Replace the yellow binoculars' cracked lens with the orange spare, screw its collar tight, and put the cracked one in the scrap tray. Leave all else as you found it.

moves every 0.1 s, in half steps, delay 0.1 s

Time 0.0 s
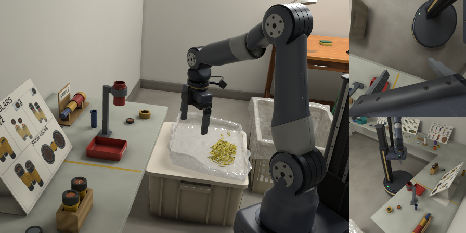C525 R524651562500600500552500414110e569550504

hold
B500496500
B499486500
R499500501 B497473500
B495461500
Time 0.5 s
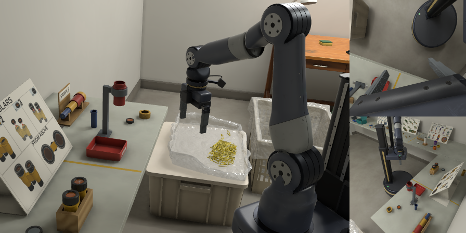C525 R522651567500600500552500414110e567550509

B494451500
B494443500
B494439500
B494439499
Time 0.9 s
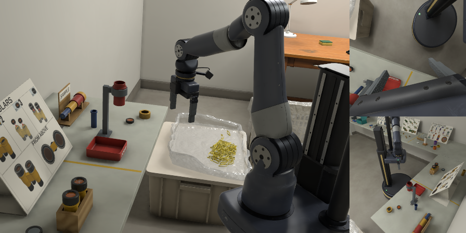C525 R511651589500600500552500414110e556550531

B494440499
B494445500
B495454500
B496465500
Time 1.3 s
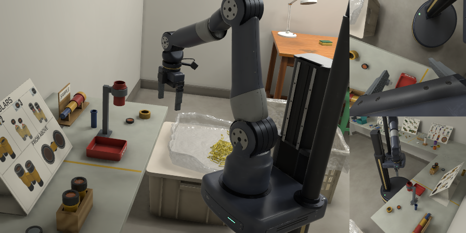C525 R501651611501600500552499414110e546550552

B497477500
hold
hold
hold
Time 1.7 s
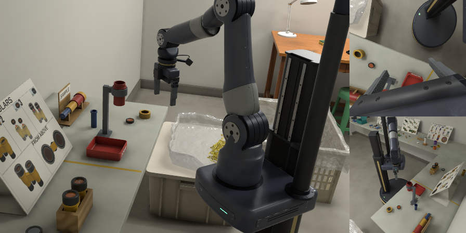C525 R499651616500600500552500414110e544550557

hold
hold
hold
hold
R491502483500506500460
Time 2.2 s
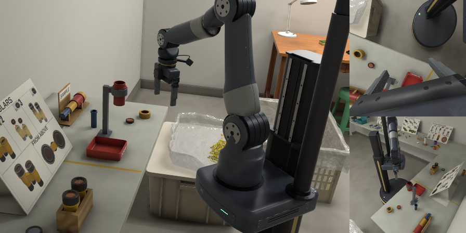C525 R499651616500600500552500414110e544550558

R481504465500512500460
R468508441500518500460
R461510423500526500461
R452512409500530500500
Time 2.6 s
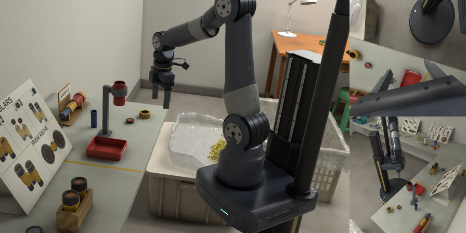C525 R493653604501600500539500408079e543549553

R450512406500530500500
R449512403499528501500
R449512403499528501500
R449512403499528501500
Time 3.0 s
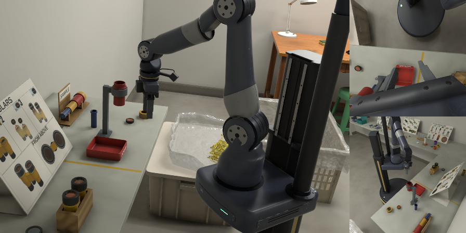C525 R482656583500600501518500402058e541549547

R448512402499530501500
R448512402499530501500
R448514402497530500500
R447514403497530500500
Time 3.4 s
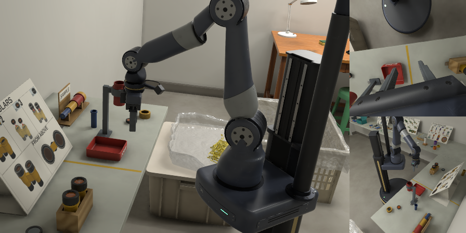C525 R471659562500600500496500400058e536550542

R447512403499530501500
R447512400499532501500
R448512402499534501500
R447514403500536500500
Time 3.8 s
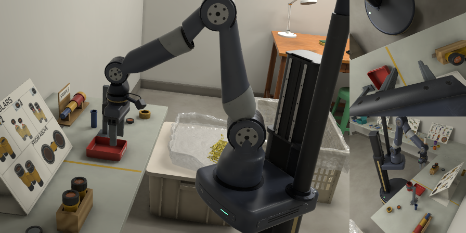C525 R460661541500600501472501404058e528552537

R448514404500536500500
R450512406497536500500
R451512407497536500500
R452512414499536501500
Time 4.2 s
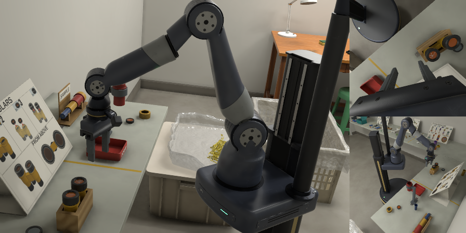C525 R449664520501600500447501415058e518557529

R458510423499534501500
R470506442499526501500
R481504462499516501500
R491502483499508501500
